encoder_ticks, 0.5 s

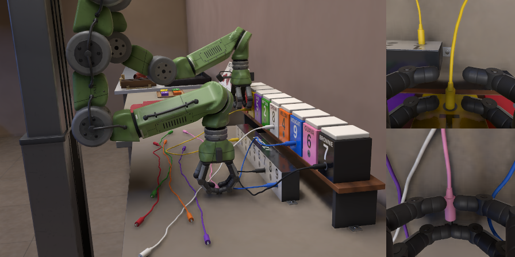R joints -2 -17 2 119 133 130 137, 325 -187 8, -1 1 -100, 100 -4 -1, 6, tips 18 -11 130, 18 11 130, -18 5 131, -18 -5 132. L joints 9 -4 51 65 120 147 20, 510 268 133, 0 0 -100, 2 100 0, 23, tips 18 19 131, 18 -20 130, -18 -20 130, -18 20 130. Torso joints 790. Base. Camera 138 -1213 447, 12 96 -24, 99 -14 -5
2026,1849,2070,3402,3563,3532,3608,6,18,-11,130,18,11,130,-18,5,131,-18,-5,132,2153,2006,2632,2786,3417,3724,2275,23,18,19,131,18,-20,130,-18,-20,130,-18,20,130,790,0,0,2048

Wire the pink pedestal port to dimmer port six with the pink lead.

2080,1862,2059,3394,3571,3513,3497,7,18,-13,130,18,12,130,-18,6,132,-18,-5,132,2197,1883,2782,2781,3378,3772,2346,23,19,20,131,18,-20,130,-18,-20,131,-18,19,131,791,0,0,2048
